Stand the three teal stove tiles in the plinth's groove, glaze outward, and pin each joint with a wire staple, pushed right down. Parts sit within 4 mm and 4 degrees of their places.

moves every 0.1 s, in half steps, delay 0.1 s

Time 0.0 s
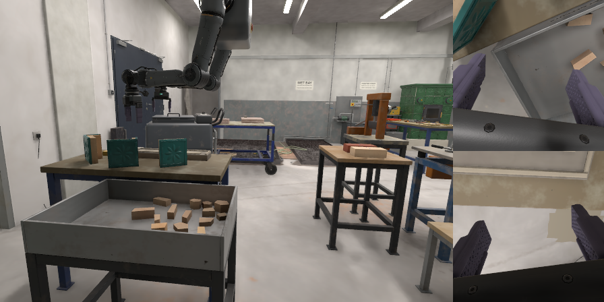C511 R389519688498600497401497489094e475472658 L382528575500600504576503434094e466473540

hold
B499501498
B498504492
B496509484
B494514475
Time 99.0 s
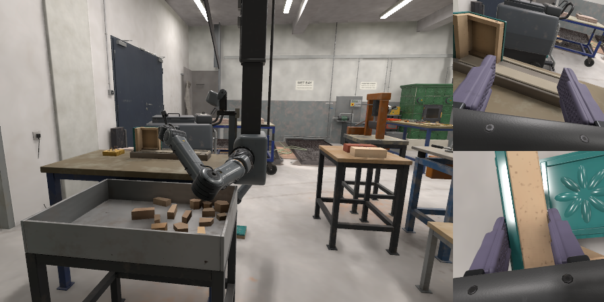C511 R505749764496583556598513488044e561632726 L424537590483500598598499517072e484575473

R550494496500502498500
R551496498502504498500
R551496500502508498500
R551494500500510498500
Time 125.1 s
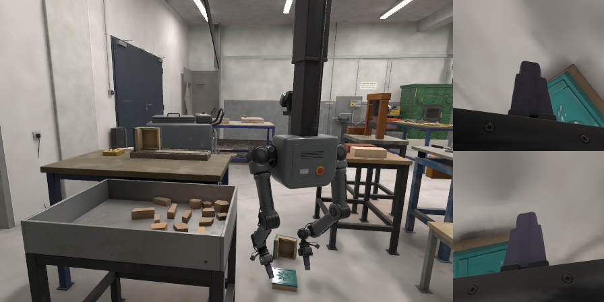C511 R633763615500581442520443420000e669656603 L572764597529580448479559578000e559653564

B511510431
B510509434
B509509439
B509508444
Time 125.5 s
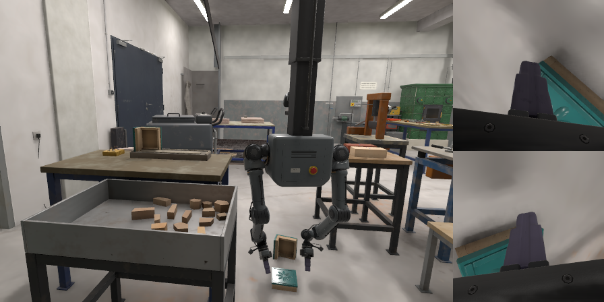C511 R632763612488581443503443418000e664656593 L569764608518580443496559581000e548653579

B508507449
B507507454
B506506459
B506505465
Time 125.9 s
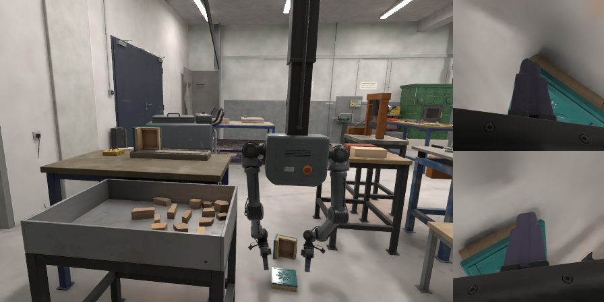C511 R631763611480581445490443419000e659656586 L567764616509580441508559581000e542653591

B504504472
B501503478
B499502484
B499501490
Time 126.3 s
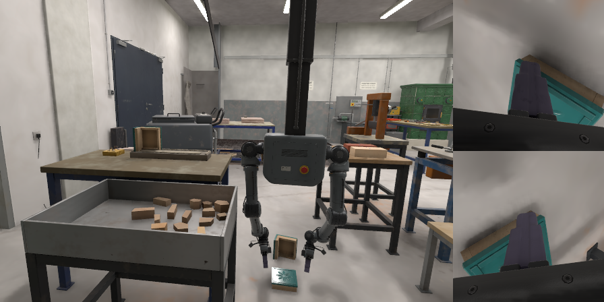C511 R630763610476581447484443420000e655656582 L567764620504580440514559580000e540653597

hold
hold
hold
hold
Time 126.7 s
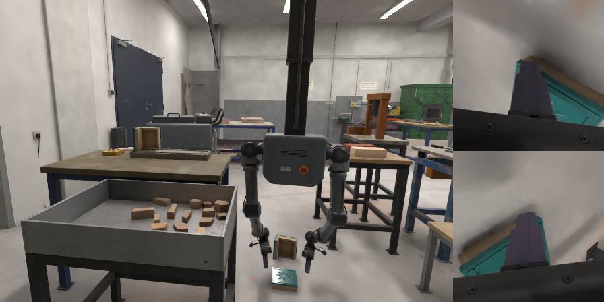C511 R630763608475581447483443420000e655656581 L567764619503580440516559579000e540653598

hold
hold
R498502500 L502502500
R491516514502496502500 L507516513504502497500
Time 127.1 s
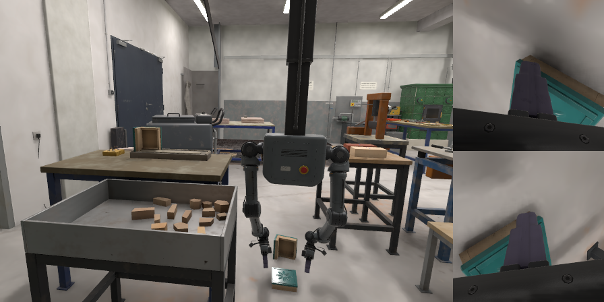C511 R630763608475581447483443420000e655656581 L567764619503580440516559579000e540653598

R484532530505492503500 L516532527505506497500
R480540543507490503500 L518542539507506496500
R479544547507490503500 L518544541507506495500
R481542536507490503500 L516540529505504495500
